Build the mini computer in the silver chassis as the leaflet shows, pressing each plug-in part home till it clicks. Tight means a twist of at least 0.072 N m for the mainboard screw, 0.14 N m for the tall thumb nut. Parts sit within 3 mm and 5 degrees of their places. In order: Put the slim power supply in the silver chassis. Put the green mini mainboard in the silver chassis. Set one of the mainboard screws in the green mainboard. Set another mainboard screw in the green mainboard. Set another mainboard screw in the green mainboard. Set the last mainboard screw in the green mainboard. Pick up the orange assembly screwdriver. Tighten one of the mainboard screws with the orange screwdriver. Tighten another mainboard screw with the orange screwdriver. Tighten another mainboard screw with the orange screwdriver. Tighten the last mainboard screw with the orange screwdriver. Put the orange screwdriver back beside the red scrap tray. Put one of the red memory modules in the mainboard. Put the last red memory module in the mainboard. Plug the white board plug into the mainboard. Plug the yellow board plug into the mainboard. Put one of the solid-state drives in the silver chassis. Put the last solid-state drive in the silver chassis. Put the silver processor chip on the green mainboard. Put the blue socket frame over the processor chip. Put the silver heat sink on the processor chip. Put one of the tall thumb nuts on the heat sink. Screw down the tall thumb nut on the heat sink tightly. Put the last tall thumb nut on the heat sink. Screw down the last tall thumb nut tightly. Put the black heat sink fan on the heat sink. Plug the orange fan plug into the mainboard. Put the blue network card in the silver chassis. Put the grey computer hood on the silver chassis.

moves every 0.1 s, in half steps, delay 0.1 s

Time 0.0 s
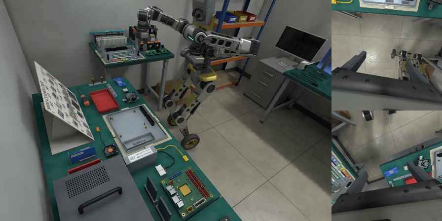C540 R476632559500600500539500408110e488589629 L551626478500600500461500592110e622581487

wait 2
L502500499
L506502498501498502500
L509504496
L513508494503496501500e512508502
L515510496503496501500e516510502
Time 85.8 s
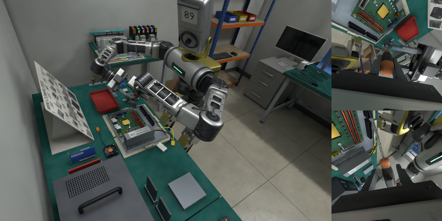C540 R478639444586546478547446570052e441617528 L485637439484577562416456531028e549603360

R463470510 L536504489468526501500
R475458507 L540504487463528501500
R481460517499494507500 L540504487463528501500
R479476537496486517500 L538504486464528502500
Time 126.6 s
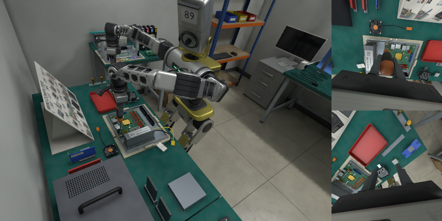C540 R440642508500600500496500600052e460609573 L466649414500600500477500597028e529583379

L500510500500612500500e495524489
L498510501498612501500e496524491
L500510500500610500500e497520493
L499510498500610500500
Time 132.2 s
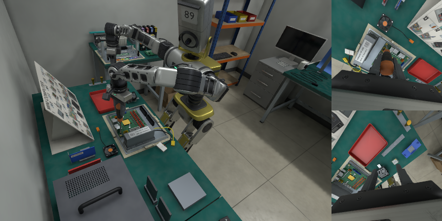C540 R440642508500600500496500600052e460609573 L466649414500600500434500575028e529579381

L499508498500614500500e496526486
L500508500500612500500e497524488
L500508500500612500500e495524489
L500508500500614500500e495524489
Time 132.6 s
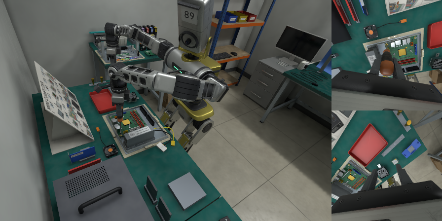C540 R440642508500600500496500600052e460609573 L466649414500600500511500599028e529584379

L499508498500614500500e496524491
L499508498500612500500e499522492
L500508500498612501500e499522492
L500508500498614501500e499520492
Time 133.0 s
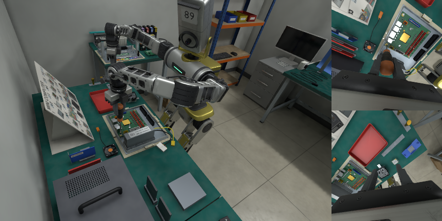C540 R440642508500600500496500600052e460609573 L466649414500600500581500559028e528588377

L499508498500614500500e499520492
L499508498500612500500e499520492
L500508500501612502500e498516494
L500508500501614502500
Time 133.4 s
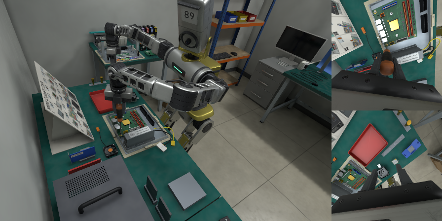C540 R440642508500600500496500600052e460609573 L466649414500600500598500480028e527591376

L500508500501614502500
L499508498500614500500e499518494
L499508498500612500500e500514496
L500508500501612502500e500514496
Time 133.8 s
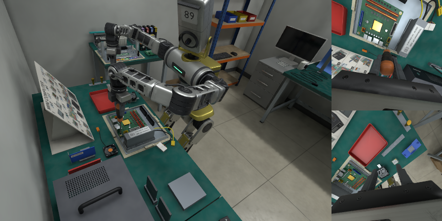C540 R440642508500600500496500600052e460609573 L466649414500600500551500414028e527594375

L500508500501610502500e500514496
L500508500501594502500
L499508498500570500500
L499508498500538500500
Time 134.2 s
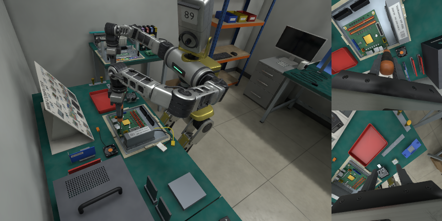C540 R440642508500600500496500600052e460609573 L467649414500600500481500402028e527597375

L500508500500514500500
L500508500
hold
hold
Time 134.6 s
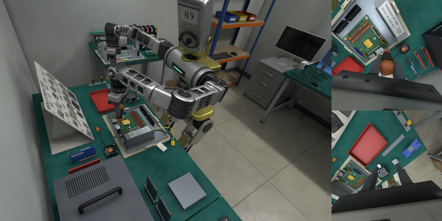C540 R440642508500600500496500600052e460609573 L467649414500600500470500404028e527597375

L500500500501496502500
L500494500501484502500
L497492499500458500500
L498494501500432500500e502484504
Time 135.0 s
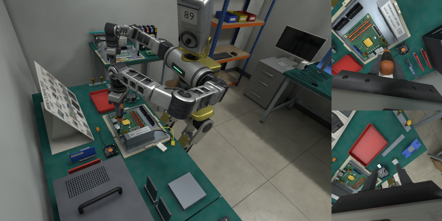C540 R440642508500600500496500600052e460609573 L466648414500600500486500401028e527596375

L500498500500410500500
L500498500500396500500
L500500500500390500500e502486504
L500500500500388500500
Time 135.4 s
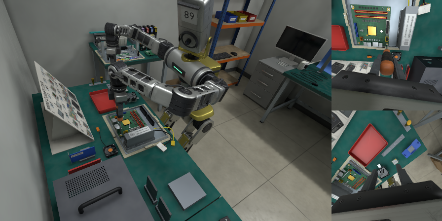C540 R440642508500600500496500600052e460609573 L466648414500600500556500417028e527593375

L500498500500388500500
L500500500502390499500e502486504
L498500501502390499500
L500500500500388500500e502482506
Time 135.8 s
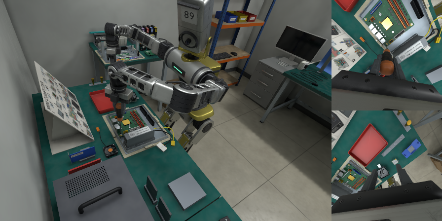C540 R440642508500600500496500600052e460609573 L466648414500600500599500486028e528590376

L500500500500388500500
L499498498500388500500e503480507
L499500498500388500500
L500498500500390500500
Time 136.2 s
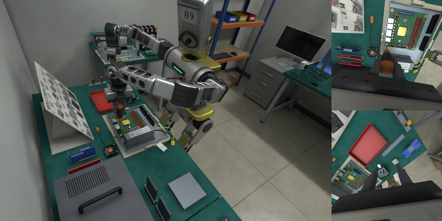C540 R440642508500600500496500600052e460609573 L466648414500600500577500564028e528587377

L500500500500390500500e503480507
L500500500500388500500
L502500499502388499500e504478509
L502500499502388499500
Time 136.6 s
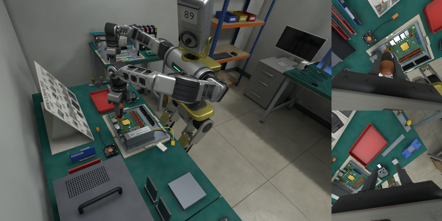C540 R440642508500600500496500600052e460609573 L466648414500600500504500600028e529582379

L500498500500390500500e503476512
L500498500500390500500
L500500500500388500500e504476514
L503502501500390500500
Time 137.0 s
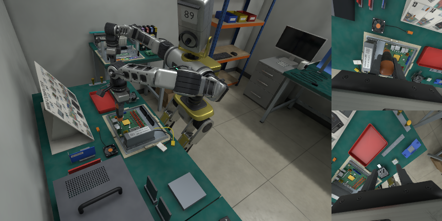C540 R440642508500600500496500600052e460609573 L466648414500600500429500570028e529578382

L501498502500402500500
L500498500500418500500e504480514
L499500498500450500500
L500504500
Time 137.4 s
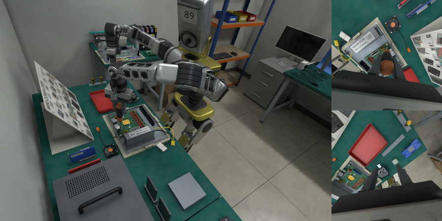C540 R440642508500600500496500600052e460609573 L466648414500600500402500519028e530574385

L500508500
L500512500500506500500
L500510500500538500500
L500508500500572500500e499518487
